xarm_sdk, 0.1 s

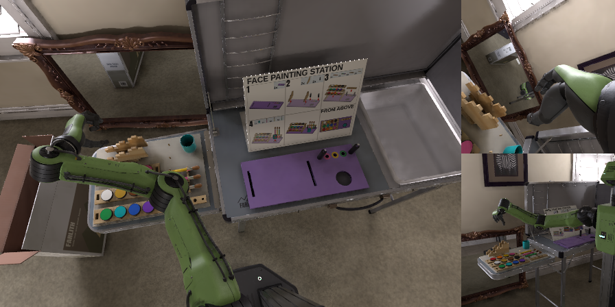R 351 -731 1016, -43 -31 -84, 22 -95 24, 54, tips 15 12 124, 23 80 125, 6 82 125, -10 40 66. Base. Camera 23 -269 1691, -7 -40 -91, -98 22 -2
arm.set_servo_cartesian([351.0, -731.5, 1016.2, 164.1, 28.7, 5.1])
arm.set_gripper_position(478)
arm.move_thumb(15.1, 11.9, 124.4)
arm.move_index(23.2, 80.1, 125.3)
arm.move_middle(5.9, 81.7, 125.3)
arm.move_ring(-10.2, 39.9, 66.0)
base.move(0.0, 0.0, 0.0)

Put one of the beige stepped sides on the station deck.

arm.set_servo_cartesian([346.2, -743.6, 972.0, 169.0, 27.6, 3.0])
arm.set_gripper_position(305)
arm.move_thumb(15.1, 21.9, 124.4)
arm.move_index(23.2, 68.3, 125.3)
arm.move_middle(5.9, 69.7, 125.3)
arm.move_ring(-10.2, 39.9, 66.1)
